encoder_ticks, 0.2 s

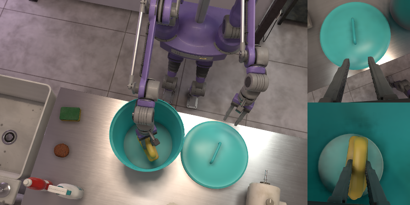R joints -3 26 98 6 66 144, 614 -116 120, 29 11 -95, 60 -79 9, 26. L joints 11 -9 100 15 60 148, 440 217 178, 42 -12 -90, -28 -96 0, 40. Torso joints 299. Camera 841 -42 1461, -30 -7 -95, -22 98 0
2009,2343,3165,2112,2798,3685,26,2175,1949,3185,2216,2736,3736,40,299

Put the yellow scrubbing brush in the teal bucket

2009,2365,3222,2111,2803,3686,0,2175,1948,3185,2217,2736,3736,40,299
